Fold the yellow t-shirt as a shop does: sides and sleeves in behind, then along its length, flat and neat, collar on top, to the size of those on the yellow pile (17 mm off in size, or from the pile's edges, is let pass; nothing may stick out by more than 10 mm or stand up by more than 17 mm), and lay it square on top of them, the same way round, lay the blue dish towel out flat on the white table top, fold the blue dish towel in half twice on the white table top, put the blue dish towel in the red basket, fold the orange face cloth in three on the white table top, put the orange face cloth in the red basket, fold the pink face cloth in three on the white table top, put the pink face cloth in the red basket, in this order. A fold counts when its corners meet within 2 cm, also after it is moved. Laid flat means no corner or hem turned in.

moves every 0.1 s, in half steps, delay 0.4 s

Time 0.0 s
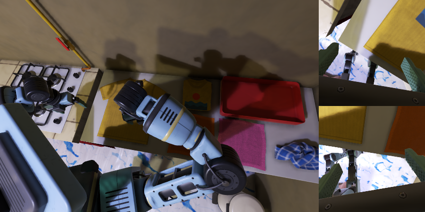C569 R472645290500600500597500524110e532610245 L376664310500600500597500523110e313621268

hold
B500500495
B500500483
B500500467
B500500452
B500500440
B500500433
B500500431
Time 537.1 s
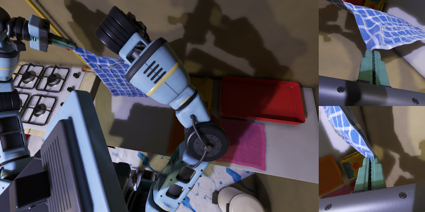C569 R479604340508587549513450586002e520595264 L410602350574567506433574495002e332618305

R498540499486500502500 L499540517498510504500
R499544488488500501500 L498544504499508502500
R498542479490500502500 L495542487501504503500
R496540474490500502500 L495538476
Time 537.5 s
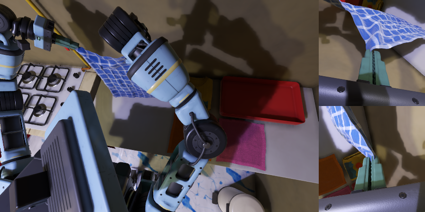C569 R479608341507589546514454588002e519597266 L410606353574568503432574497002e334619306

R496536470491500500500e519508493 L496536470
R495536467491500500500 L494536469
R494532464490500502500 L493534466
R496534465490500502500 L494532464e463522490
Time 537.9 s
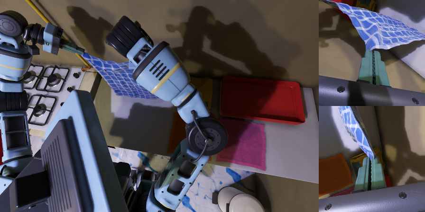C569 R478618338506593537514462592002e521601268 L409616354572570499430572501002e334625307

R496532465491500500500e517510492 L496532465e464522488
R494532464491500500500 L494530464e466526487
R494528464493500501500 L494528464e467522485
R496534465490500502500 L494534464e467524485
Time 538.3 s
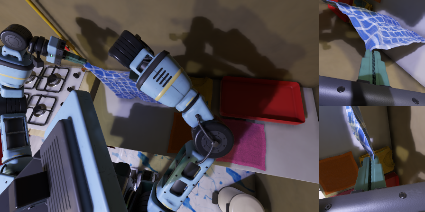C569 R477625331505595531515469594002e525603266 L408623347572570500430572501002e326632306

R494532464492500503500 L494532464498502499500e473522488
R494534464493500501500 L494534464e470524484
R494528464493500501500 L494528464
R494532464491500500500 L494532464
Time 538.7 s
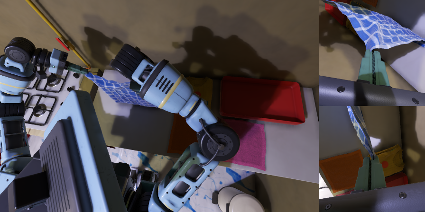C569 R476631324505596526515473595002e529605264 L407629340572570500430572501002e318637303

R496534465493500501500 L495534467
R496532465493500501500 L495532467
R496532465493500501500 L496532465
R494532464493500501500 L494532464
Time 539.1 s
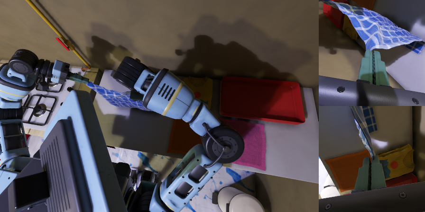C569 R475639316503598520515479597002e533608263 L406637331572569499431572501002e312641300

R494534464493498501500 L493534466
R496532465493498501500 L493534466
R496532465493500501500 L496532465
R493534466493500501500 L496532465
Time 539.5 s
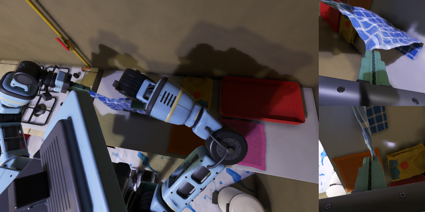C569 R474646308503599516516484598002e536611262 L405644324572569499431572501002e307645296

R493534466493500501500 L494532464e473504477
R496532465493500501500e510508492 L493534466e475506478
R496532465495500502500e511506490 L493532466
R496532465495500502500 L496532465
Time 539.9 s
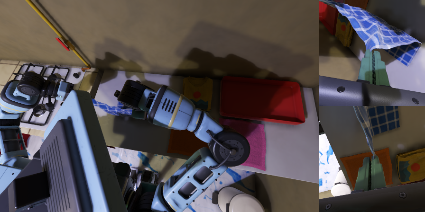C569 R472653301502599511515489598002e538614261 L404651317572569499431572501002e302649292

R495532467493500501500 L495532467
R495534467493500501500 L493534466
R493532466493500501500 L493534466
R496530465 L495532467
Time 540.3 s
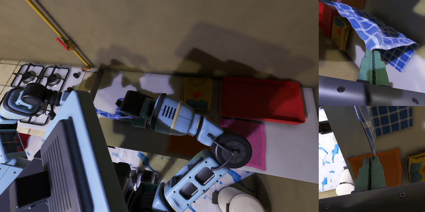C569 R471661294501600507515493599002e540616260 L402658309572569499431572501002e297651287

R497526472496500500500 L497526472
R497518481496500500500 L497516481
L498510490
R499502497
